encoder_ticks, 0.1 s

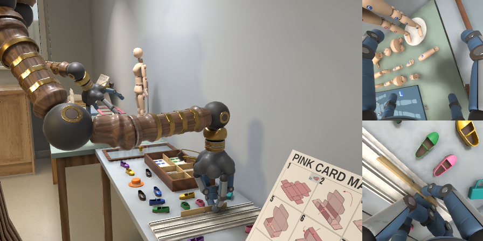R joints 63 45 -81 84 45 -92 12, 670 -419 30, 0 0 -100, 100 8 0, 0, tips 0 35 114, 10 0 177, 0 -8 139, -10 0 178. L joints 107 69 -129 144 8 -81 165, 447 466 180, 52 35 -78, 45 -89 -10, 195, tips 0 110 179, 110 0 179, 0 -110 179, -110 0 179. Torso joints 460. Base. Camera 278 -1301 500, 30 93 -21, 95 -31 0
2765,2564,1125,3007,2557,999,2183,0,0,35,114,10,0,177,0,-8,139,-10,0,178,3266,2834,579,3689,2137,1124,3926,195,0,110,179,110,0,179,0,-110,179,-110,0,179,460,0,0,2048

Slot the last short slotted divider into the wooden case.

2765,2564,1125,3007,2557,999,2183,0,0,35,121,-2,0,171,0,-15,128,4,0,170,3266,2834,579,3689,2137,1124,3926,195,0,110,179,110,0,179,0,-110,179,-110,0,179,460,0,0,2048
